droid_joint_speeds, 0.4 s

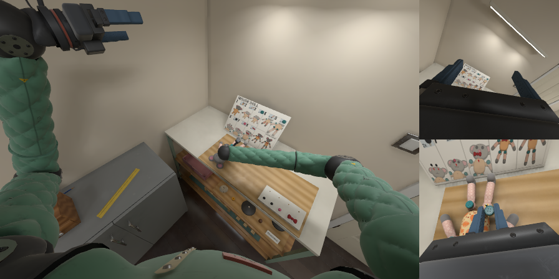R joints 56 32 -93 100 8 -93 -69, 781 -130 865, 66 -42 -62, -54 -84 0, 21. L joints 41 47 4 143 -110 69 46, 580 248 1558, 76 -64 -7, -58 -73 37, 110. Torso joints 858. Base. Camera 144 9 1618, 69 5 -72, 7 -100 0

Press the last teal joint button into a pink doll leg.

[0.00, 0.00, 0.00, 0.00, 0.00, 0.00, 0.00, 1.00, 0.00, 0.00, 0.00, 0.00, 0.00, 0.00, 0.00, 0.00, 0.000, 0.000, 0.000, 0.000]
